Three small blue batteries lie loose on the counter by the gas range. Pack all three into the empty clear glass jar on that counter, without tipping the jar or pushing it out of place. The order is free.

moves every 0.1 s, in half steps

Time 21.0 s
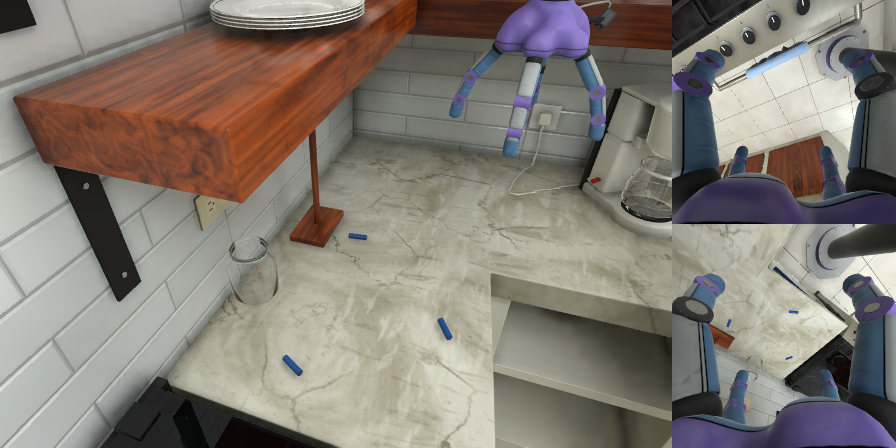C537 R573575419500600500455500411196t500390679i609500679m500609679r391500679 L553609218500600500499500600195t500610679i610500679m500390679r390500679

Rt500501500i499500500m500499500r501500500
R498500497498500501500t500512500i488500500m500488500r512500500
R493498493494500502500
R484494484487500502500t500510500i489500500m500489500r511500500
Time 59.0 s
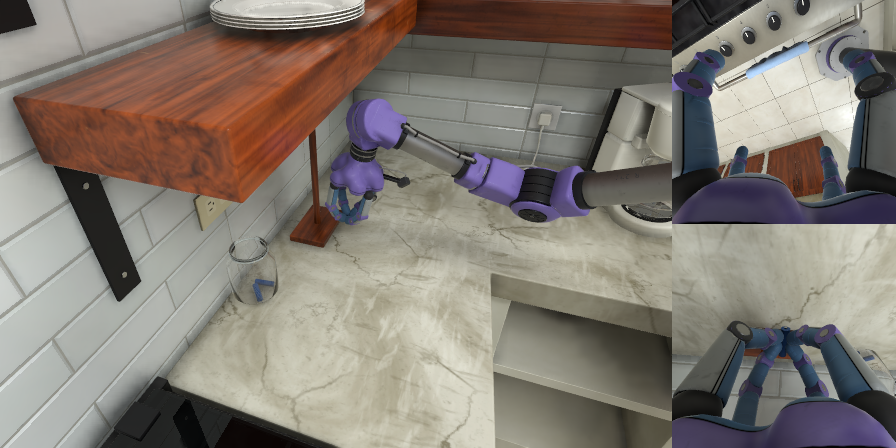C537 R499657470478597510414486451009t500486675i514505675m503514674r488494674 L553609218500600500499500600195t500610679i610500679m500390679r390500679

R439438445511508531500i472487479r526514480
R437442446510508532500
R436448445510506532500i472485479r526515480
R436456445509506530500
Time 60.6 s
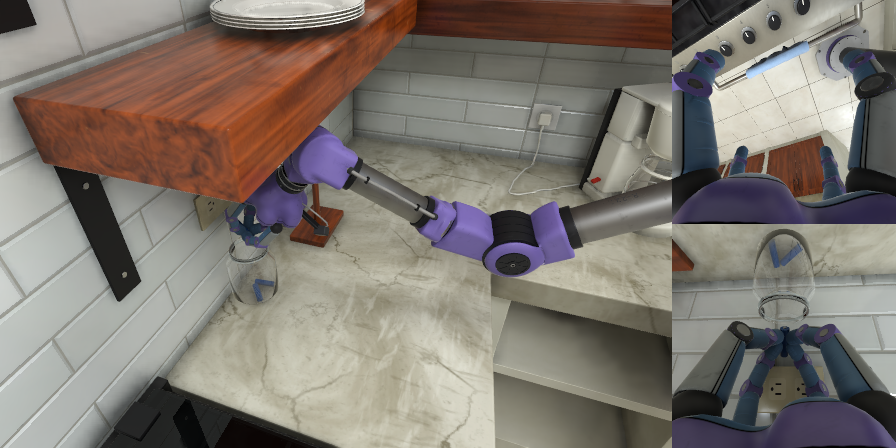C537 R448637430442578525421456457009t500486675i514504675m503514675r488496674 L553609218500600500499500600195t500610679i610500679m500390679r390500679

R500502500t501519486
Rt501519487m489470477
Rt502519487
Rt502519487
Rt502519487m488470477
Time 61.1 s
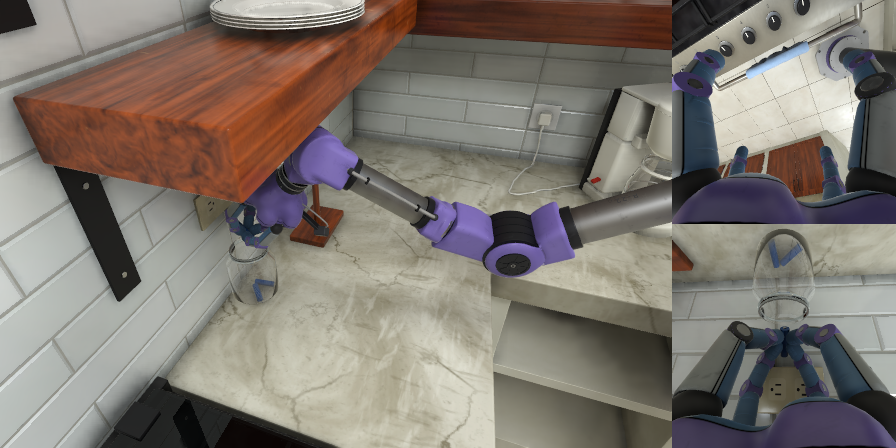C537 R448638430442578525422456457009t500486675i514504675m503514675r488496674 L553609218500600500499500600195t500610679i610500679m500390679r390500679

R501502502t502519487
Rt502519487
Rt502519487
Rt502519487m487469477
Rt502519487
R498504501t502519487
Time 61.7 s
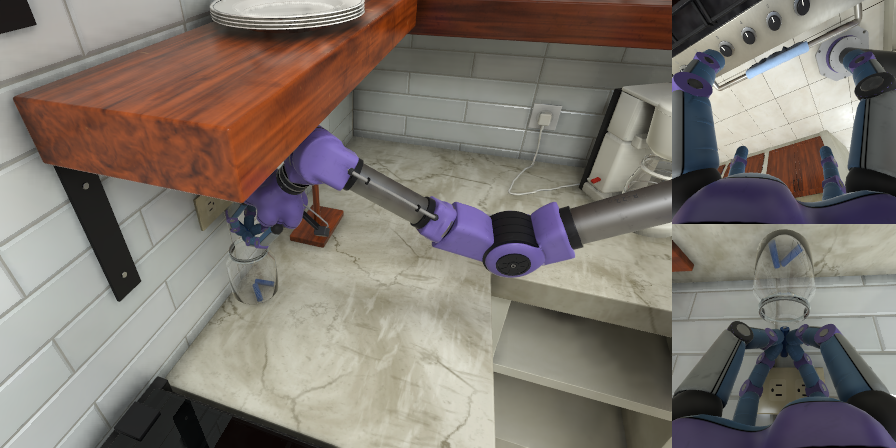C537 R448638430442578525422456457009t500486675i514504675m503514675r488496674 L553609218500600500499500600195t500610679i610500679m500390679r390500679

R498510501t502519487
R500520500499500498500t502519487m486469476
R500528500498500497500t502519487
R500528500t502519487
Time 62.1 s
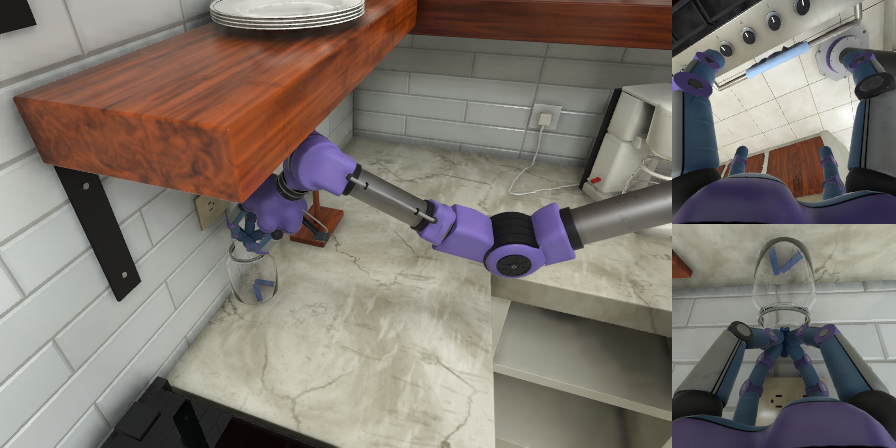C537 R448643431443579524421456457009t500486675i514504675m503514675r488496674 L553609218500600500499500600195t500610679i610500679m500390679r390500679

R500524500501500497500t502519487
R500516500t502519487m485469476
R500508500t503519487
Rt503519487
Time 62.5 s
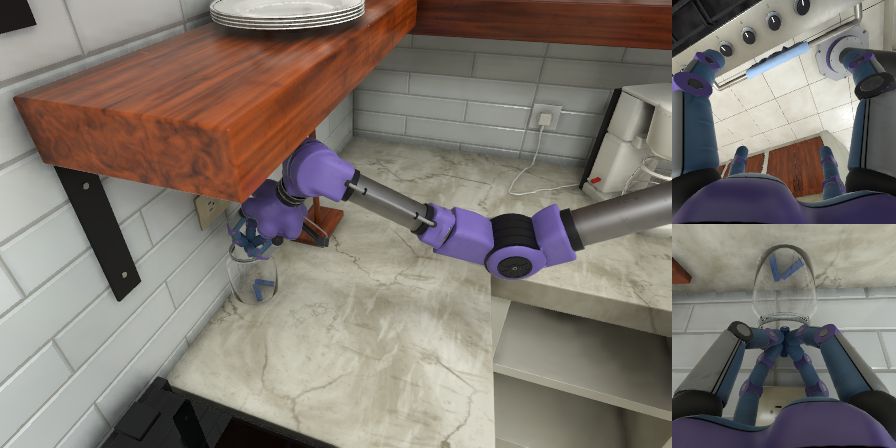C537 R448646431444579524420457457009t500486675i514504675m503514675r488496674 L553609218500600500499500600195t500610679i610500679m500390679r390500679

Rt503519487
R500498500t503519487m484469476r527523478
Rt503519487
Rt503519487
R499498498t503519487
Rt503519487m483469475
Rt503519487
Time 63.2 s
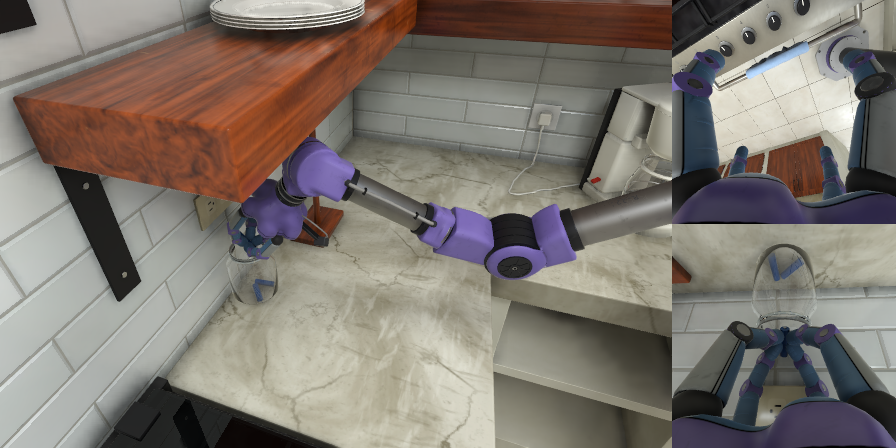C537 R448645430444579524420457457009t500486675i514504675m503514675r488496674 L553609218500600500499500600195t500610679i610500679m500390679r390500679

Rt503519487
Rt503519487
Rt502515491i476485482m489474481r523516483
Rt501505497i492496495m496491495r508504495
Rt500499500i501500500m500501500r499500500
Rt500497500i503500500m500503500r497500500
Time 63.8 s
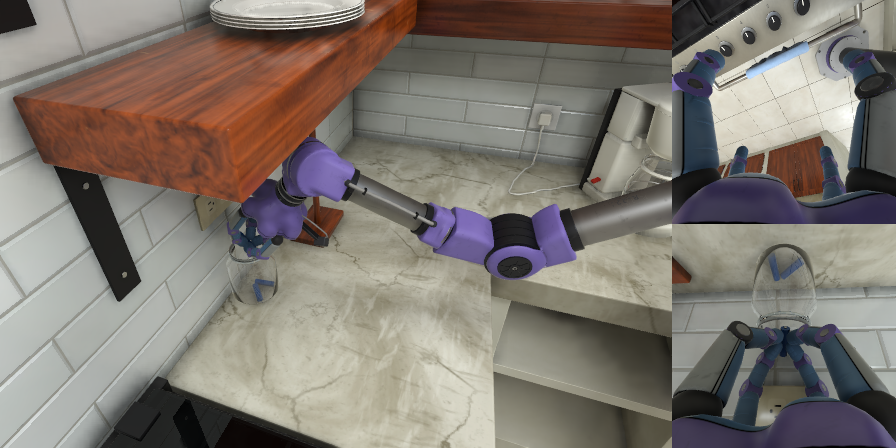C537 R448645430444579524421457457011t500485675i515504675m503515675r487495674 L553609218500600500499500600195t500610679i610500679m500390679r390500679

Rt500496500i505500500m500505500r495501500
Rt500495501i506499501m499506501r493501501
Rt500493502i507498502m499507502r491503503
Rt500494503i507497503m498507503r491503504
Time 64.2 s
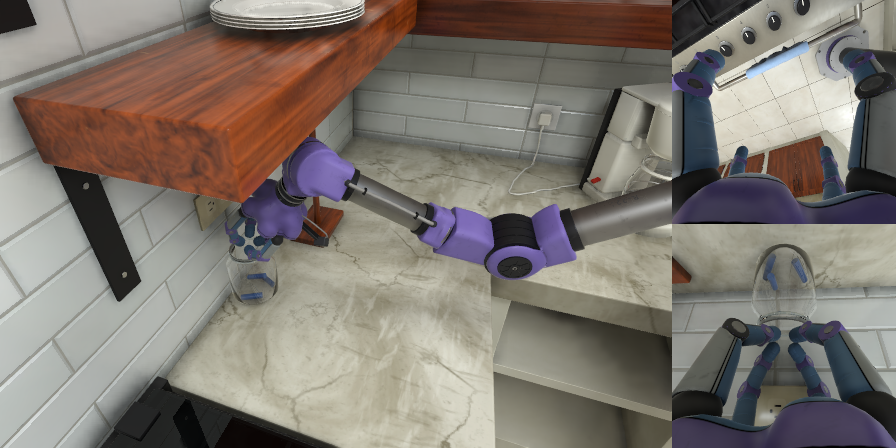C537 R448645430444579524421457457022t500479676i521503676m502521676r480497675 L553609218500600500499500600195t500610679i610500679m500390679r390500679

Rt500495502r493503503
Rt500497502i504498502m499504502
R500496500t500498501
R500486500m499502501
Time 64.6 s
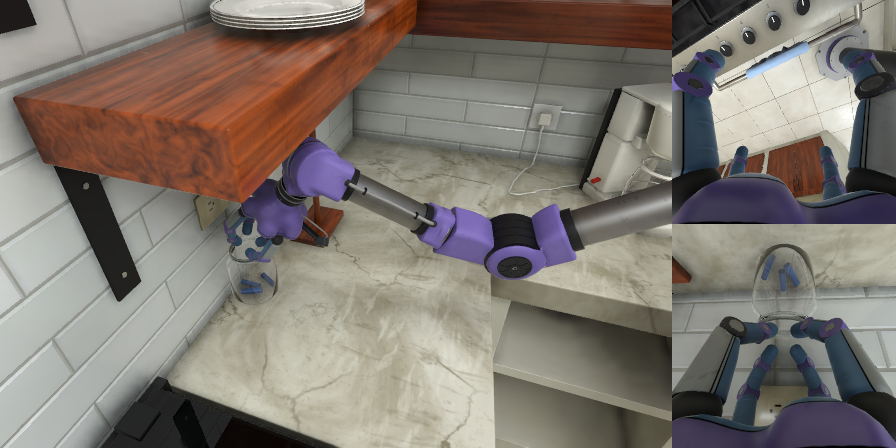C537 R448645430444579524420457457033t500474679i526501679m501526678r474499678 L553609218500600500499500600195t500610679i610500679m500390679r390500679

R503474498t500499500
R525464490r499501501
R548462482501500502500
R566472477
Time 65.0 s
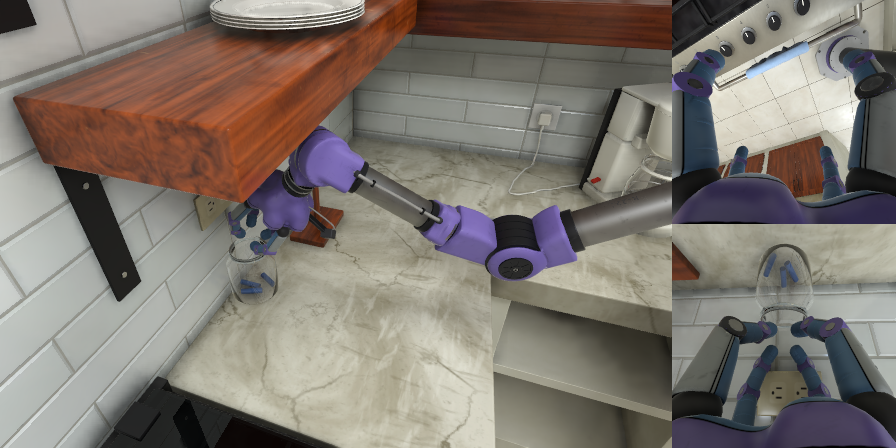C537 R453638428443579525421457457035t500473679i527500679m500527679r473500679 L553609218500600500499500600195t500610679i610500679m500390679r390500679

R576486473
R582496471497500495500
R584496470494500492500
R577496472495500489500
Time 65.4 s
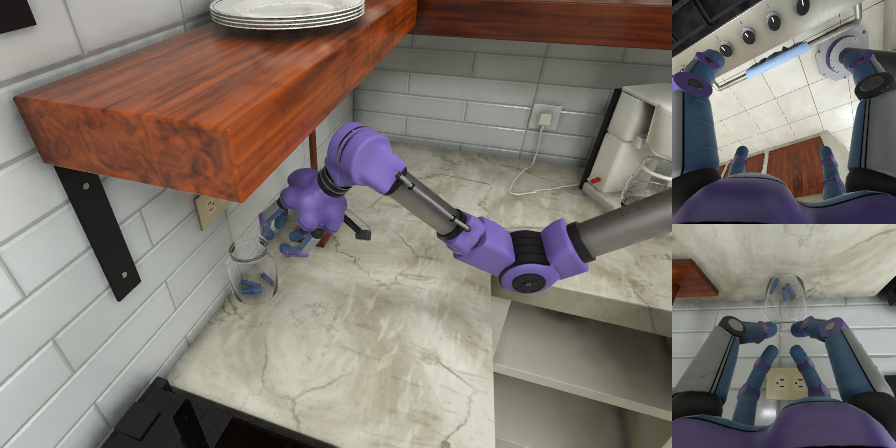C537 R470636422444580524420457457035t500473679i527500679m500527679r473500679 L553609218500600500499500600195t500610679i610500679m500390679r390500679

R571498473495500486500
R564498476495500486500
R559496480494500487500
R553498481494500487500
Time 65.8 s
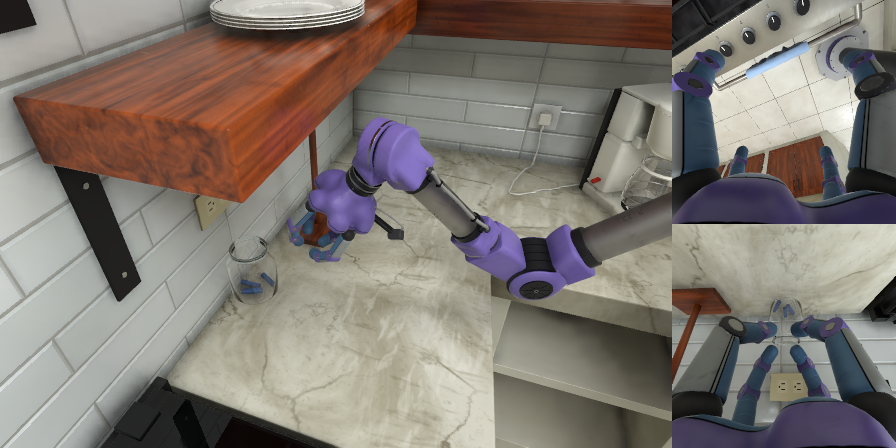C537 R485635417450584521417462459035t500473679i527500679m500527679r473500679 L553609218500600500499500600195t500610679i610500679m500390679r390500679

R545498484497500488500
R530500487
R519500492498500494500
hold
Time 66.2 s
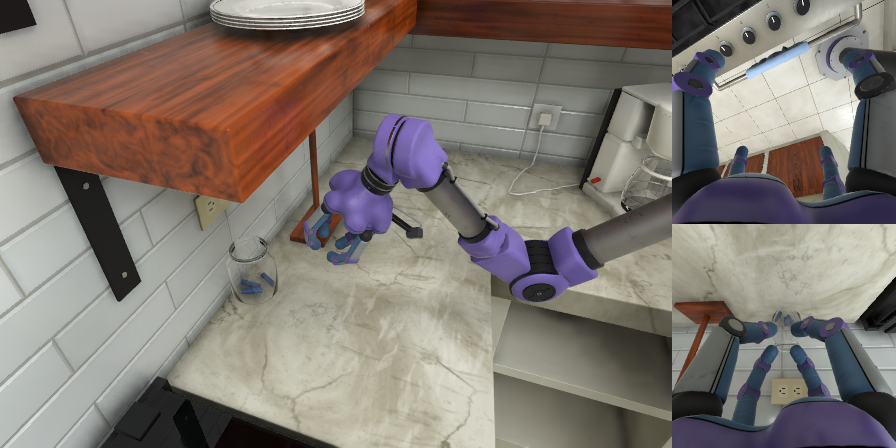C537 R492635414455587520416465459035t500473679i527500679m500527679r473500679 L553609218500600500499500600195t500610679i610500679m500390679r390500679

R502500499
hold
hold
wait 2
R500502500
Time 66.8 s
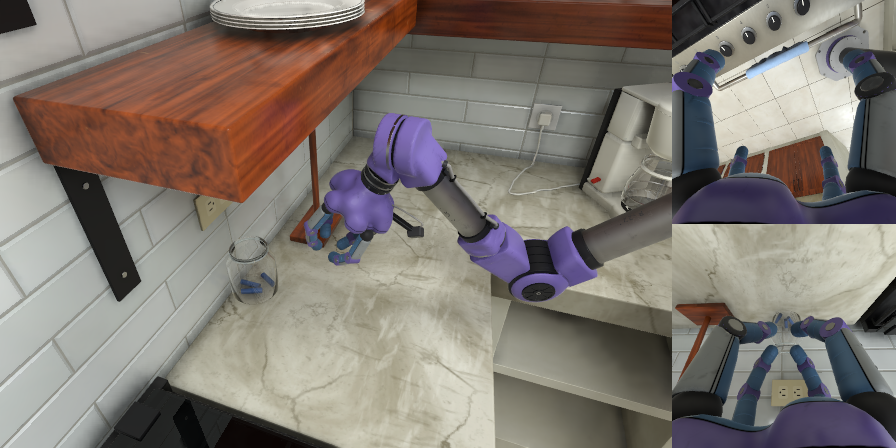C537 R492635414456588519415466459035t500473679i527500679m500527679r473500679 L553609218500600500499500600195t500610679i610500679m500390679r390500679

hold
R502502499
hold
R500500500
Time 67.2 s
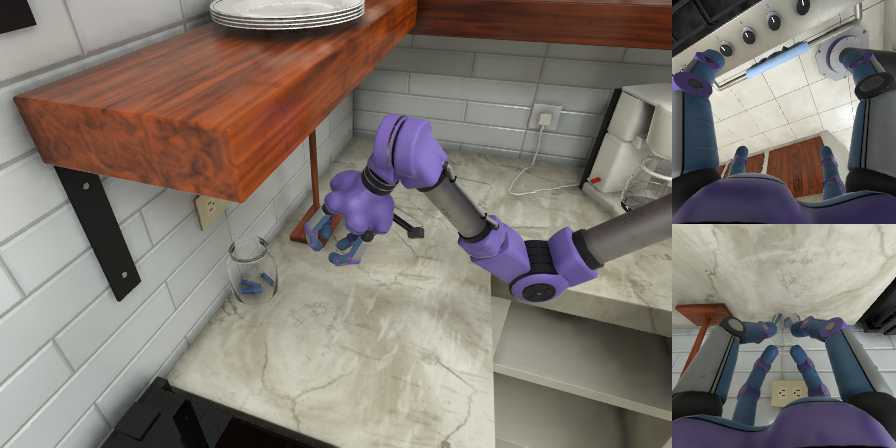C537 R492635414456588519415466459035t500473679i527500679m500527679r473500679 L553609218500600500499500600195t500610679i610500679m500390679r390500679

hold
hold
hold
hold
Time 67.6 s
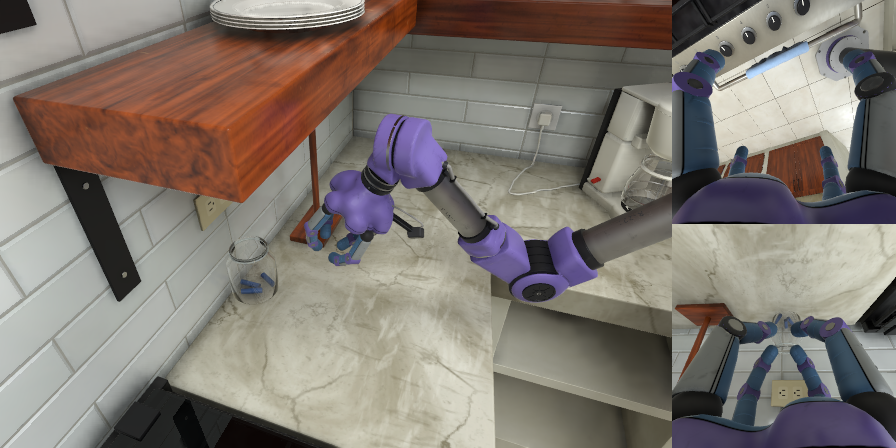C537 R492635414456588519415466459035t500473679i527500679m500527679r473500679 L553609218500600500499500600195t500610679i610500679m500390679r390500679

hold
hold
hold
hold
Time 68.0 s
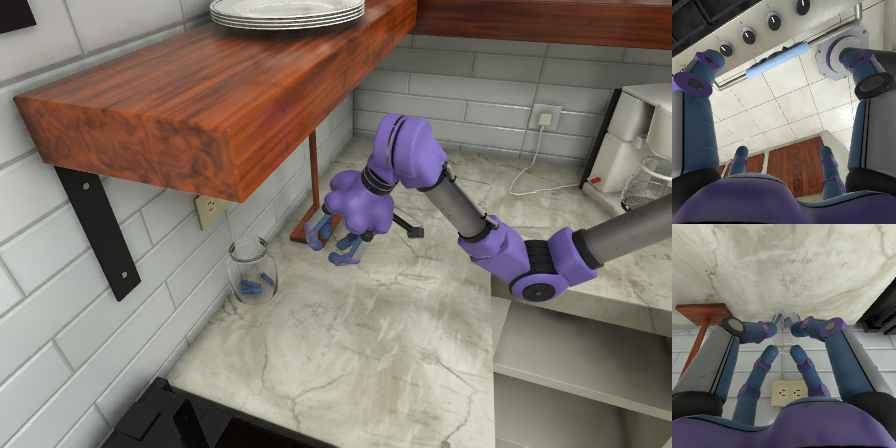C537 R492635414456588519415466459035t500473679i527500679m500527679r473500679 L553609218500600500499500600195t500610679i610500679m500390679r390500679

done
